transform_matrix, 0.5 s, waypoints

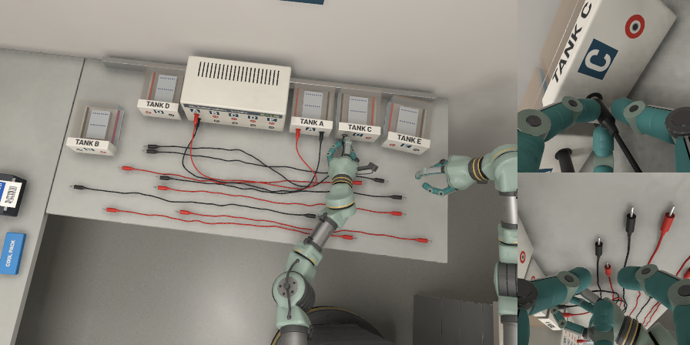R 678 -207 129, 9 49 -86, -77 59 25, 25, tips 0 -20 147, 19 11 147, -18 10 146. L 819 -7 45, 88 -23 -42, -42 -78 -45, 14, tips 0 16 146, 11 -6 146, -15 -9 146. Base. Camera 432 284 1242, 25 -1 -97, -5 -100 0
right matrix: -0.635 -0.767 0.093 0.678 -0.640 0.589 0.493 -0.207 -0.433 0.254 -0.865 0.129; gripper: 0.025; thumb: 0.000 -0.020 0.147; index: 0.019 0.011 0.147; middle: -0.018 0.010 0.146
left matrix: 0.227 -0.422 0.878 0.819 -0.576 -0.785 -0.228 -0.007 0.785 -0.454 -0.422 0.045; gripper: 0.014; thumb: 0.000 0.016 0.146; index: 0.011 -0.006 0.146; middle: -0.015 -0.009 0.146
base: 0.000 0.000 0.000

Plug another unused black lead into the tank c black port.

right matrix: -0.635 -0.767 0.093 0.678 -0.640 0.589 0.493 -0.207 -0.433 0.253 -0.865 0.129; index: 0.018 0.011 0.147
left matrix: 0.263 -0.353 0.898 0.804 -0.556 -0.816 -0.158 -0.004 0.789 -0.458 -0.411 0.047; gripper: 0.004; thumb: 0.000 -0.003 0.137; index: -0.011 0.007 0.132; middle: 0.008 0.005 0.133
